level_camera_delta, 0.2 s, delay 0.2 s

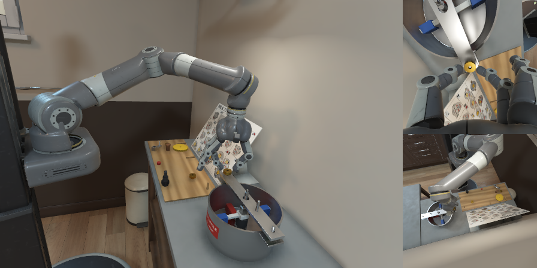R 125 355 654, 0 100 0, -99 0 11, 29, tips 0 -27 175, 30 95 176, 0 25 178, -30 95 176. Camera 525, 3 36 93, 100 -9 0

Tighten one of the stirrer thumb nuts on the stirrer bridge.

R499499499500399500506t500497500i500527483m500504500r500527482
